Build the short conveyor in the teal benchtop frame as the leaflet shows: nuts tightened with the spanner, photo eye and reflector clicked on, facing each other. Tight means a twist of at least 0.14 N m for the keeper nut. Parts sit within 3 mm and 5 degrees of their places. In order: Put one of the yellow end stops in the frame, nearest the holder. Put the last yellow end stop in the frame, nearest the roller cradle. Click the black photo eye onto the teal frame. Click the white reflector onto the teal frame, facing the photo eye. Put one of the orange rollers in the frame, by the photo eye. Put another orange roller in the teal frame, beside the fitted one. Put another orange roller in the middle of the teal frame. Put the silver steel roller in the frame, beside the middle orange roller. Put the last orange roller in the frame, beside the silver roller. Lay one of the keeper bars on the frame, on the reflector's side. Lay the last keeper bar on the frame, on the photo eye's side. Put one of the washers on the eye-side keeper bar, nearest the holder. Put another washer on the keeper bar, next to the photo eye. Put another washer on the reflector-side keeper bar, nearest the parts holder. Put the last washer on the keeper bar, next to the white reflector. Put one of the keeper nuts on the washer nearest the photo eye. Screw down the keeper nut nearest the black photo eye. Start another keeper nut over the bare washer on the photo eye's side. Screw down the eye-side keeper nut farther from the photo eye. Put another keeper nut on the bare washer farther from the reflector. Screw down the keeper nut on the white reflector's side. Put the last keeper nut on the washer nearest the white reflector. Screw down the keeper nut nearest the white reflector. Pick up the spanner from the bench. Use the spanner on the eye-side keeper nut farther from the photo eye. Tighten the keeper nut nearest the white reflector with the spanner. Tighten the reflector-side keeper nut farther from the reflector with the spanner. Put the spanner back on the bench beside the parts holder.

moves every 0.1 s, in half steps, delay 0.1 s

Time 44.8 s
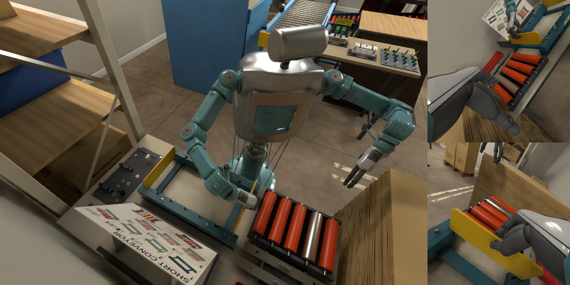C550 R536702339514597518591495458000t516538624i522552625m504552625e479667402 L640675358500600500570500572096t515512623i521394624m504394625e703649425

R500508500
R500510500
R500510500
R500510500
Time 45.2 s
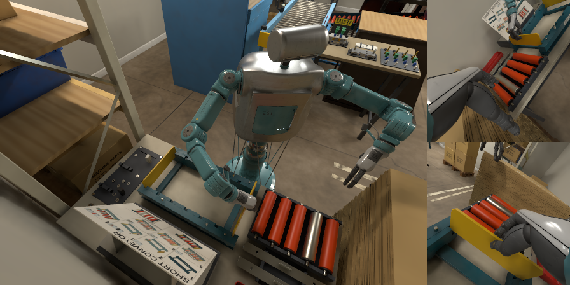C550 R536704339514597518591494458000t516538624i522552625m504552625e479668403 L640675358500600500570500572096t515512623i521394624m504394625e703649425

R500510500
R500510500
R500510500
R500510500
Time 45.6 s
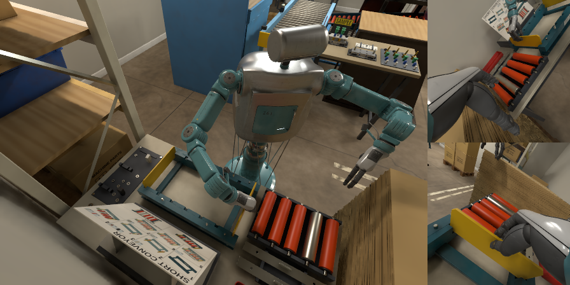C550 R536707339514597518591494458000t516538624i522552625m504552625e480669403 L640675358500600500570500572096t515512623i521394624m504394625e703649425

R500510500
R500508500
R498508501
R498508501
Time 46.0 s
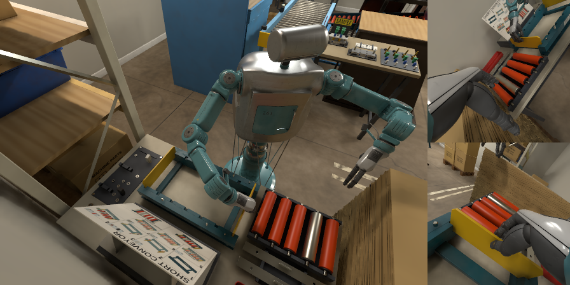C550 R536709339514597518591494458000t516538624i522552625m504552625e480670404 L640675358500600500570500572096t515512623i521394624m504394625e703649425

R500506500
hold
hold
Rt499527488i498483491m501489493
R500502500t499508497i499495498m500497498
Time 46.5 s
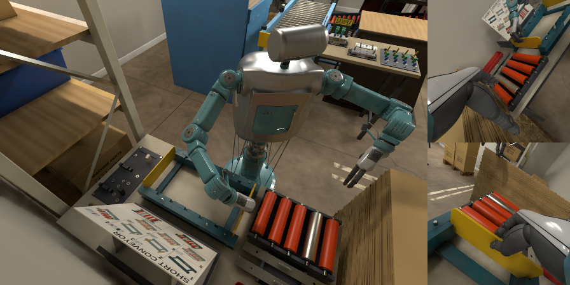C550 R536710339515597518591494458000t516538624i522552625m505552625e480671404 L640674358500600500570500572096t515512623i521394624m504394625e703649425

Rt500499500i500501500m499500500
Rt500499500i500501500m498501500
Rt500499500i500502500m499502500
Rt500498500i500502500m500502500
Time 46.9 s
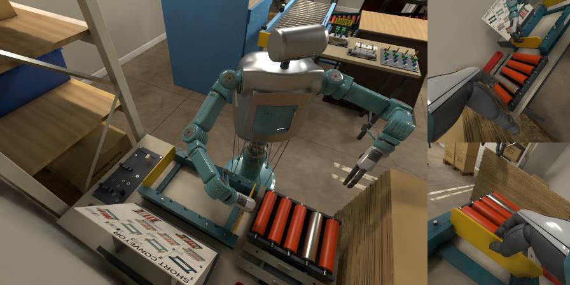C550 R536710339514597518591494458004t516535624i521554625m505553625e480671404 L640675358500600500570500572096t515512623i521394624m504394625e703649425

Rt500495500i500507500m500509500
Rt499491500i500510500m500511500
Rt499494500i500508500
Rt499497500
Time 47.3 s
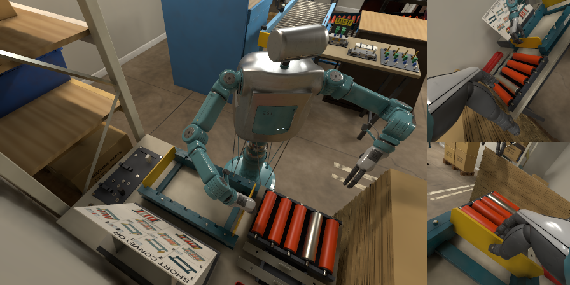C550 R536710339514597518591494458018t516529624i521562625m504563625e480671404 L640674358500600500570500572096t515512623i521394624m504394625e703649425

R500494500
R500472500
R496448501t500498500i500504500m500503500
R474436506498506501500t500494500i500507500m500507500e467470506
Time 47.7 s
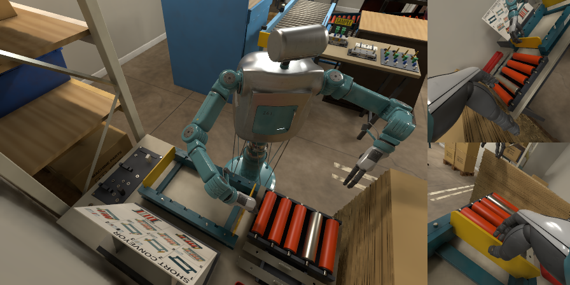C550 R536706339514597518591494458023t515528624i521565625m504565625e480670403 L640674358500600500570500572096t515512623i521394624m504394625e703649425

R449436510497514503500
R420458516495522504500
R403484519494528505500
R394498521492532506500
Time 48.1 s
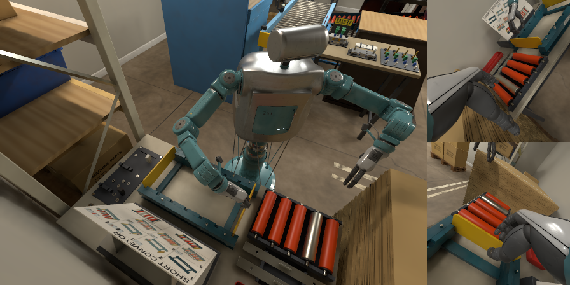C550 R523696341514598513585495448035t515522624i521572625m504572625e470665408 L640674358500600500570500572096t515512623i521394624m504394625e703649425

R392498523492532506500
R392498523493532508500
R394498521493532508500
R395498520493532508500
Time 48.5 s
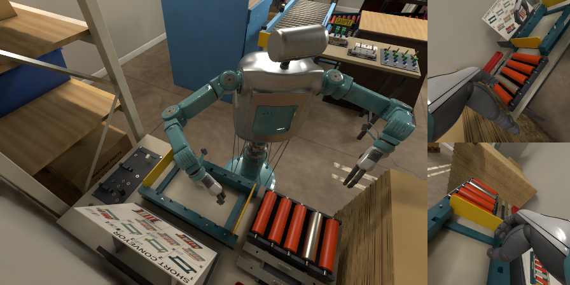C550 R500695346511599505570496429035t515522624i521572625m504572625e456661424 L640674358500600500570500572096t515512623i521394624m504394625e703649425

R395498520496532508500
R394498521496532508500
R394496521495532509500
R394498521496530511500
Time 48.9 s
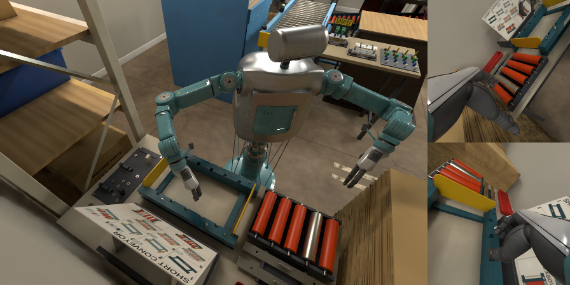C550 R478695350505600499552496415035t515522624i521572625m504572625e447653438 L640675358500600500570500572096t515512623i521394624m504394625e703649425

R394498519498532510500
R394498519498532510500
R395498520498532510500
R395498520499532511500
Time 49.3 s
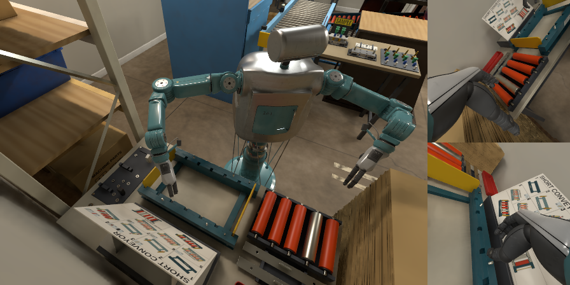C550 R455694354498600496531497405035t515522624i521572625m504572625e443641449 L640675358500600500570500572096t515512623i521394624m504394625e703649425

R394498519499532511500
R394500519499532511500
R395506520499532511500
R397514519500532510500
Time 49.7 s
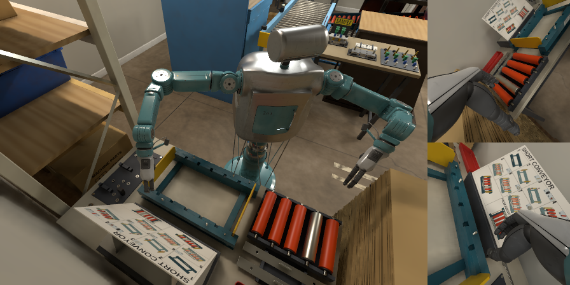C550 R432694359489599497508498400035t515522624i521572625m504572625e443633453 L640674358500600500570500572096t515512623i521394624m504394625e703649425

R397524519502532512500
R400536516502532512500
R404544515503532510500
R409552514503532510500
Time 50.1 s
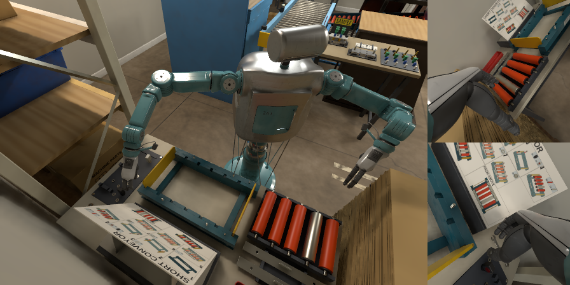C550 R410700363482598501485498401035t515522624i521572625m504572625e443634453 L640674358500600500570500572096t515512623i521394624m504394625e703649425

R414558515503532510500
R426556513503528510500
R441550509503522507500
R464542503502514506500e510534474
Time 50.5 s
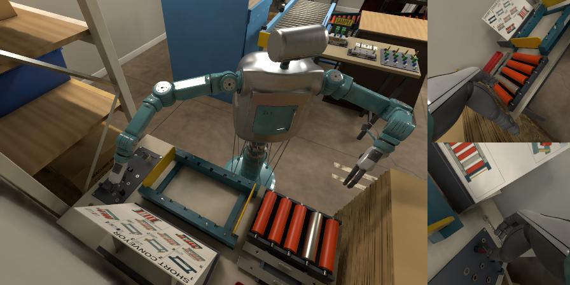C550 R393711366477597508464499407035t515522624i521572625m504572625e444645448 L640674358500600500570500572096t515512623i521394624m504394625e703649425

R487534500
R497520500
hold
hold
